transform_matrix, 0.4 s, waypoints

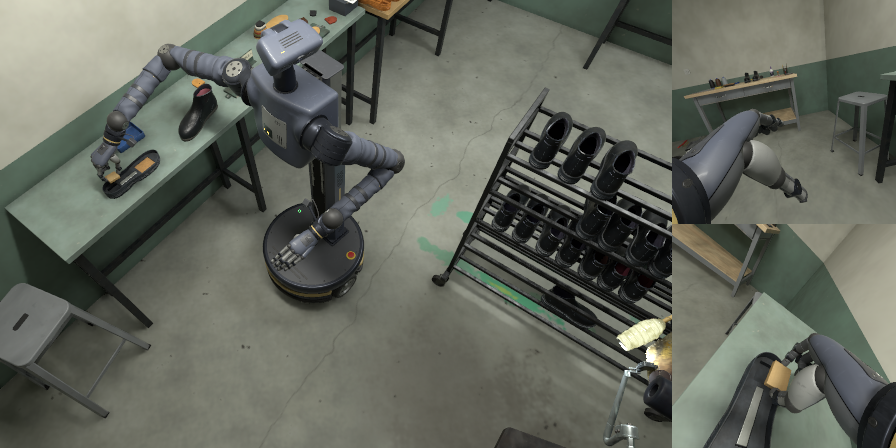R 584 -467 932, 13 1 -99, 99 7 13, 24, tips 15 20 124, 15 73 125, 6 45 65, -10 42 58, -21 41 52. L 329 230 868, 51 -40 -76, -86 -26 -44, 96, tips 15 12 123, 21 -106 124, 4 -106 125, -13 -107 122, -28 -104 102. Base. Camera 727 903 2283, -37 -38 -85, -70 71 -1
right matrix: -0.069 0.989 0.131 0.584 0.998 0.068 0.014 -0.467 0.005 0.131 -0.991 0.932; gripper: 0.024; thumb: 0.015 0.020 0.124; index: 0.015 0.073 0.125; middle: 0.006 0.045 0.065; ring: -0.010 0.042 0.058; little: -0.021 0.041 0.052
left matrix: 0.022 -0.860 0.511 0.329 -0.877 -0.262 -0.403 0.230 0.480 -0.439 -0.760 0.868; gripper: 0.096; thumb: 0.015 0.012 0.123; index: 0.021 -0.106 0.124; middle: 0.004 -0.106 0.125; ring: -0.013 -0.107 0.122; little: -0.028 -0.104 0.102
base: 0.000 0.000 0.000

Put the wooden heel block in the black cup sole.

right matrix: -0.130 0.981 0.142 0.598 0.992 0.128 0.024 -0.458 0.006 0.143 -0.990 0.923; gripper: 0.008; thumb: 0.015 0.027 0.123; index: 0.016 0.066 0.124; little: -0.021 0.040 0.053
left matrix: 0.021 -0.859 0.511 0.329 -0.877 -0.261 -0.403 0.229 0.480 -0.439 -0.759 0.868
